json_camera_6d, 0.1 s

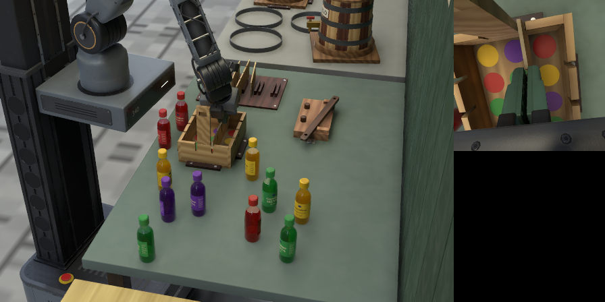R -10 -97 1760, 11 49 86, 97 12 -20, 2. Base. Camera 993, -1 -83 -56
{"arm": {"position": [-0.010, -0.097, 1.760], "rotation": [0.204, -0.861, 0.466, 0.972, 0.123, -0.199], "gripper": 0.002}, "base": [0.000, 0.000, 0.000]}

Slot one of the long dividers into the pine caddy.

{"arm": {"position": [-0.009, -0.086, 1.767], "rotation": [0.205, -0.859, 0.470, 0.972, 0.122, -0.200], "gripper": 0.000}, "base": [0.000, 0.000, 0.000]}
